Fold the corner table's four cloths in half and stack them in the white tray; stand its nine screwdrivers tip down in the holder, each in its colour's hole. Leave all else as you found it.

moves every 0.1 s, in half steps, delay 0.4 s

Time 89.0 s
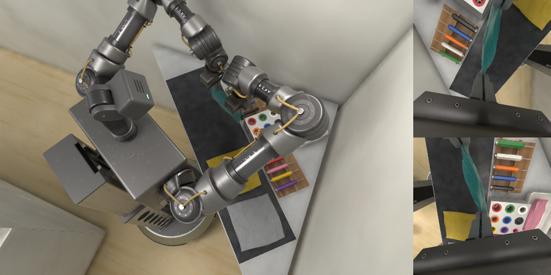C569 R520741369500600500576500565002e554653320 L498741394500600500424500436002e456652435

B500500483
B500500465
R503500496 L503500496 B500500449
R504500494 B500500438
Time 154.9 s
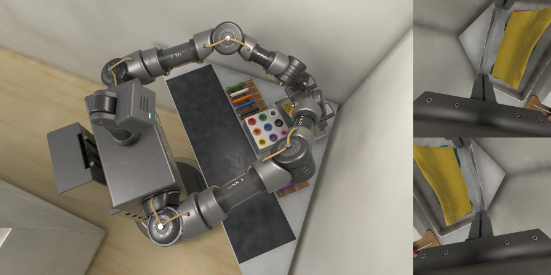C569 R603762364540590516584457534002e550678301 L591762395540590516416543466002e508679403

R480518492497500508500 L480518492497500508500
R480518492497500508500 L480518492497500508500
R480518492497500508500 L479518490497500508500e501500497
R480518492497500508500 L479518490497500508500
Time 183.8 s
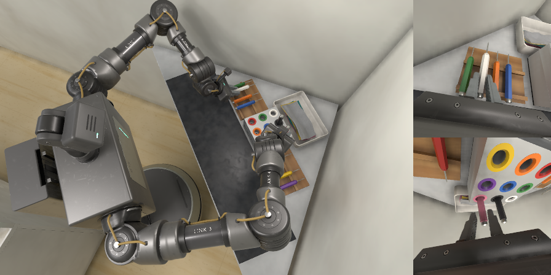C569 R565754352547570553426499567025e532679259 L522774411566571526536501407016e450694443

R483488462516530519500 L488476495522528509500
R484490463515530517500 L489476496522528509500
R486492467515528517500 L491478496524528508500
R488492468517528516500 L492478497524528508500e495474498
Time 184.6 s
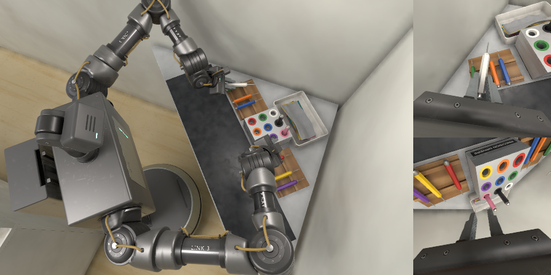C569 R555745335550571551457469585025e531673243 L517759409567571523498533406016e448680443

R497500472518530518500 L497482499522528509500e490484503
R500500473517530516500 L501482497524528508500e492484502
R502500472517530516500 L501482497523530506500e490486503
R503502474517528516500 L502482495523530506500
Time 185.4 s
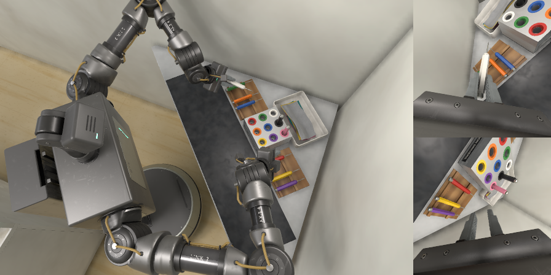C569 R554744322554570546505442582025e530673234 L516751408567571520457560432016e445672443

R504502476519528515500 L506484486523528506500
R503502479519528515500 L508486485525528505500
R504504478518530513500 L510486484525530505500
R504504478518530513500 L510486484522530504500
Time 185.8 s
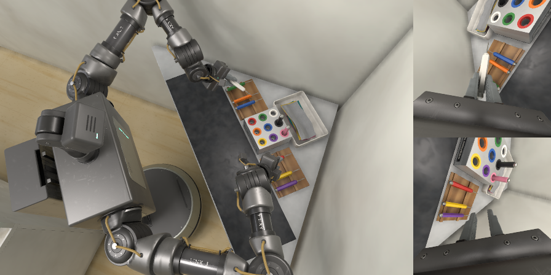C569 R555745317556570544528434569025e529673230 L517747405568571517442567454016e444669443

R505504479519530515500 L510486484522530504500
R505504479521528514500 L511486481524528504500e509482487
R505504479520528512500 L512486480524528504500e512482483
R505504479520530512500 L512488478525530505500e509486487
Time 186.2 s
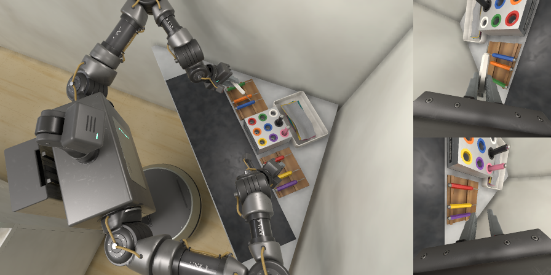C569 R556745312557570542549430552025e529674226 L519744402569571516432570480016e445667441

R503504483520530512500 L512490480523530506500e508490489
R502506486520528512500 L511492481522528504500e510492488
R504506487520528512500 L512494480523528502500e510494488
R504506487521530514500 L514494479523530502500e510494488
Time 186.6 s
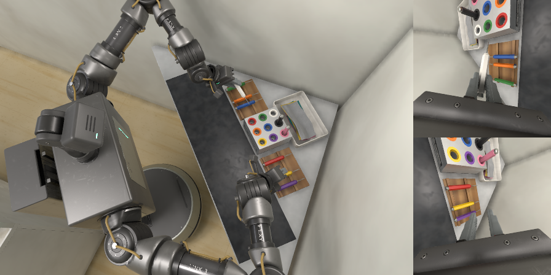C569 R557746308559570540564429529025e528676223 L521742398569571513428569507016e447664438

R504506489521530514500 L514494479524530504500e510494488
R504506494520528512500 L515496481524530504500
R504510494519528511500 L520498481523530502500
R504510494520530512500 L526498480523530502500
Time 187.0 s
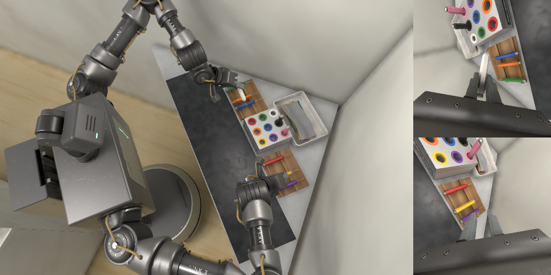C569 R558747305561570537575433504025e528677221 L524740394570571511431564534016e449662436

R504514496522530512500 L529498478523528502500
R504514496521528510500 L534498478523528502500
R504516496521528510500e503506505 L538498478523530502500
R504516496522530512500e503506505 L541498479523530502500
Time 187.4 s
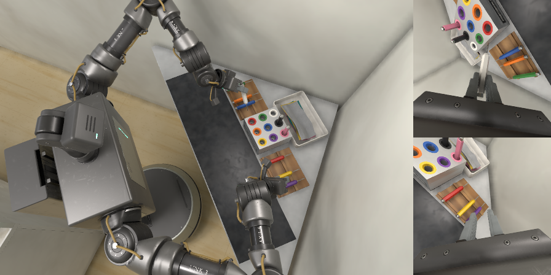C569 R558749303562571535578442478025e528678222 L527739390570571508440554559016e451662433

R505518497522530512500e504510509 L542498481523530502500
R505520497521528510500e504512509 L544498480522530500500
R507522496521528510500 L547498478524530499500
R507522496521530510500 L550498479524530499500
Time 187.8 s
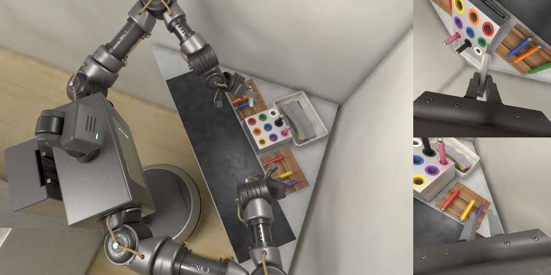C569 R559752302563570532575454453025e529680223 L535739385570571505454541579016e455662430

R505524497522530512500 L551496481524530499500
R506526499522528509500 L551498486525528501500e524496463
R506528499522528509500 L548500489524528499500e522496464
R508532498522528509500 L549500491524528499500e520502470
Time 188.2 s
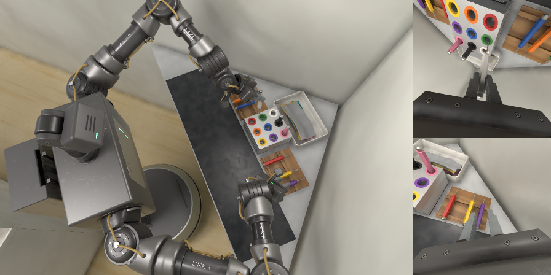C569 R561757301564571529566468432025e530682225 L545739381571571502472526593016e460663425

R512546501522528509500 L541506497520524499500
R514558506520524508500 L530512501513516500500
R513556507514516506500 L514510502506508499500
R512542505509510504500
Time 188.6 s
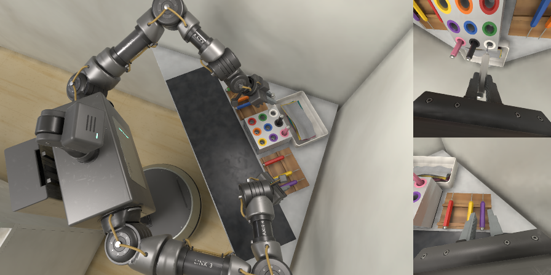C569 R562763301565571527551485416025e531687226 L556739378571571499493508599016e465662418

R505520502
R500506500502500499500
hold
hold
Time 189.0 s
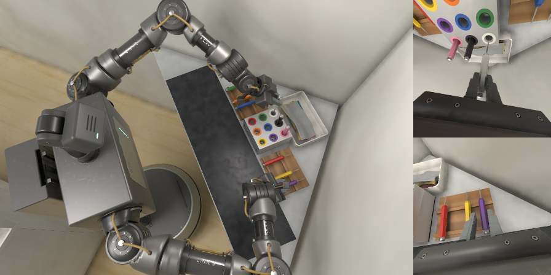C569 R565774302566571526538498408025e531696227 L561741378571571498503500600016e467665414

R500502500 L500510500
R500506500 L500522500
R500512500e503502501 L501536502
R500516500 L501542502
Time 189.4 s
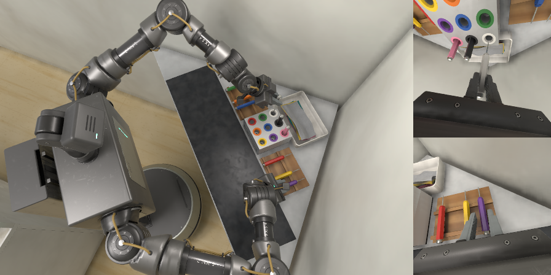C569 R566775302566571526537499407025e531699226 L561741378571571498503500600016e467665415

R500516500 L498544501
R500518500 L498538501
R500518500 L498536501
R499516498 L500530500
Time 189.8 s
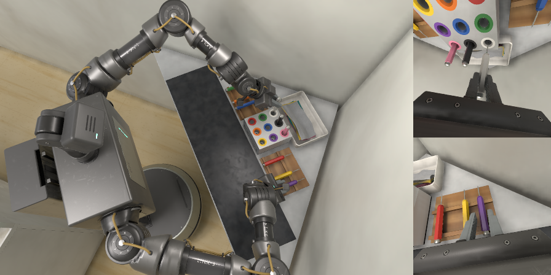C569 R566777302566571526537499407025e531699226 L561746378571571498503500600016e468667415

R499512498 L500530500
R500510500 L500528500
L499524498
L499518498
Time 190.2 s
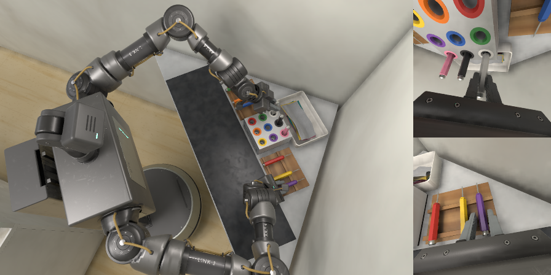C569 R566781302566571526537499407025e531702226 L561754378571571498503500600016e470673415

L500508500e504500494
L498502501
hold
hold
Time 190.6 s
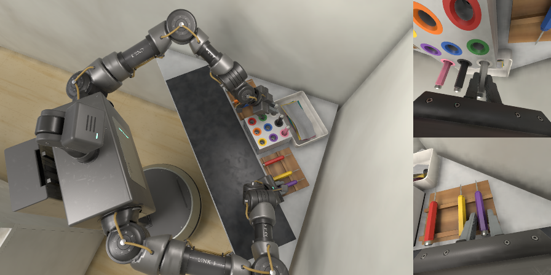C569 R566783302566571526537499407025e531703226 L561760378571571498503500600016e471678415

R500500500500500500494 L500502500501500502510
L500502500500500500509
hold
R500500500500500500494
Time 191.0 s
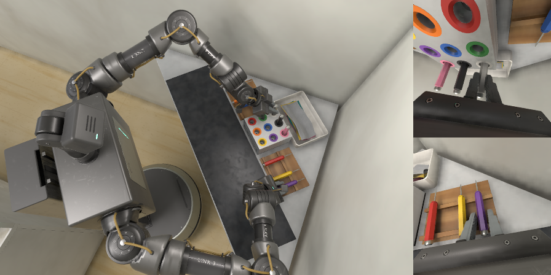C569 R566783302566571526537499407025e531703226 L561760378571570498503500600016e471677415

L500498500
R500498500500500500494
hold
hold
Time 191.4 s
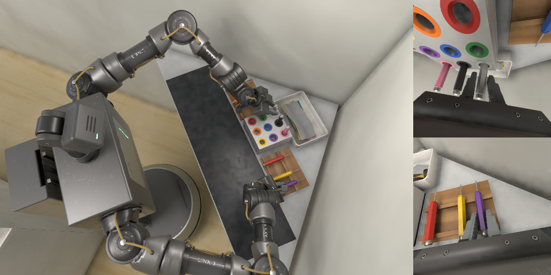C569 R566783302566571526537499407017e531703226 L561761378571571498503500600025e471678415

R498500501
hold
hold
hold
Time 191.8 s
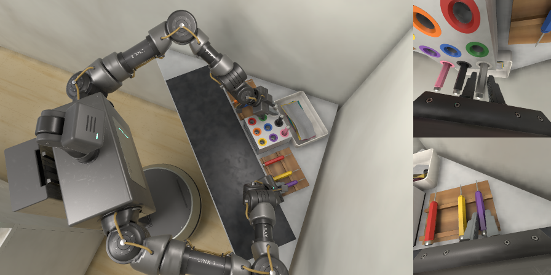C569 R566783302566571526537499407016e531703226 L561761378571570498503500600025e471678415

hold
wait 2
R499482498 L487488500
R499464498 L473474500
R496440497497498499500e504454503 L459456503500498500500
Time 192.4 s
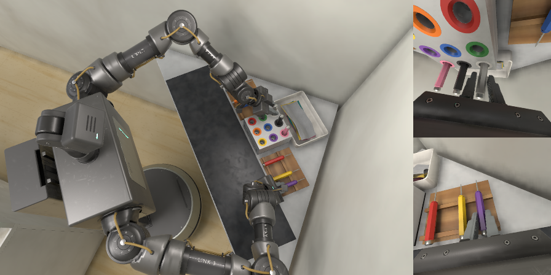C569 R566783302566571526537499407016e531703226 L561761378571570498503500600025e471678415

R495426498495494498500e504442503 L447448502496494500500
R493432499487484496500e501444502 L440452501487486500500
R492450497480476492500 L440466501480478501500
R494464496477472489500 L449476501477472503500
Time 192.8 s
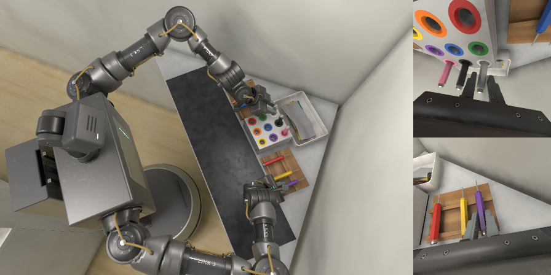C569 R566778302566571526538499407016e531701226 L557757378571570498503500600025e470675416

R496470497477472489500 L459484498476472501500
R496474497477472489500 L462488499476470501500
R495476498477472489500 L464490500476470501500
R495478498477472489500 L470490502475470499500
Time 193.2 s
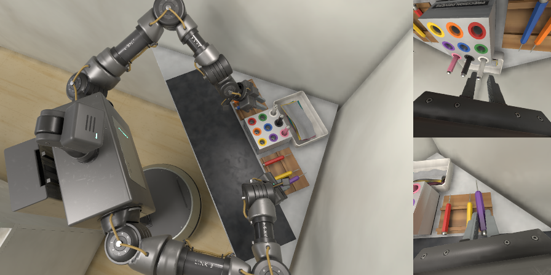C569 R564765301565571527549488414016e531691226 L545748379571570499491510599025e464667422

R496480500477472489500 L472494503475470499500e496490500
R497480499477470489500 L474496502475470499500
R497480499477470489500 L477496503476470501500
R497482499477472489500e495478494 L478496505477470498500
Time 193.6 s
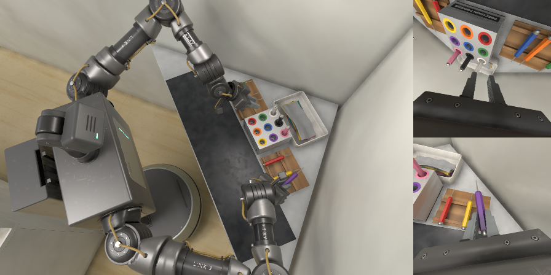C569 R563760301565570529564470429016e530686224 L537746379571571502470527591025e461665424

R497480499478472488500 L481496507477470498500
R498482501478470488500 L484500508475470499500
R498482501478470488500 L487500509475470499500
R499482503478470488500 L486502507476470496500
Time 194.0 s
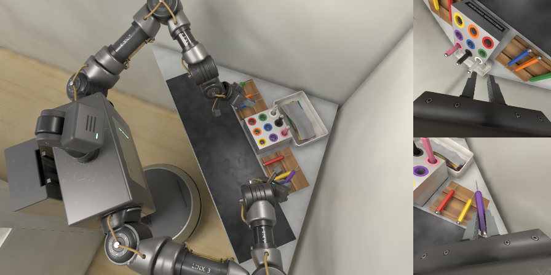C569 R562756300564571531574454451016e529683222 L532744379570571505452543576025e460664425

R498482505478472488500 L487502509476470496500
R496482509478472488500 L488502511477470498500
R496482513478470488500 L488502511477470498500
R496482513478470488500 L489502510476470496500
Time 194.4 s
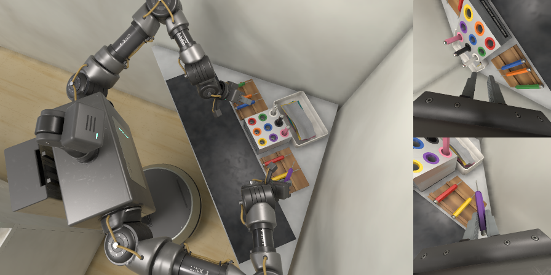C569 R562752301563570533578442476016e528680220 L529744381570571507438556555025e459664426

R496484513478470488500 L489504510476468496500e501496497
R495484516480470488500 L489504510476470496500e502496495
R494484519480470488500 L491502509476470496500
R494484519480470488500e499482512 L491502509475470495500
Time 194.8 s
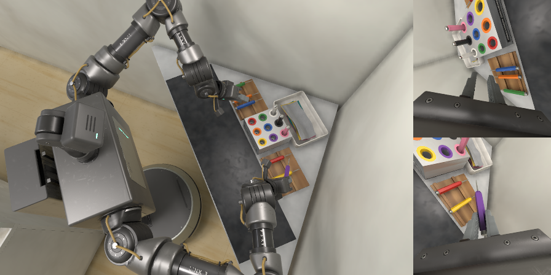C569 R561748303561570535575434502016e528677220 L526745383570571510430565530025e459664426

R495486521479470486500 L489504510475470495500
R493486521479470486500 L489506510478470496500
R493488521480470488500 L493506508478470496500
R493488521482470487500 L495504507478470496500
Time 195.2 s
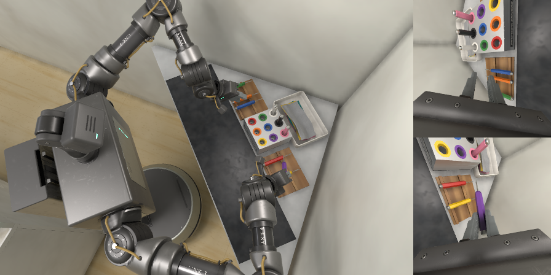C569 R560745306560571538565430528016e528675221 L524745385569571513428570502025e459664426

R494490523482470487500 L493504508475470495500
R492490524481470485500 L493504508475470495500
R492490524481470485500 L495506507477470494500
R493492526481470485500 L496506506477470494500
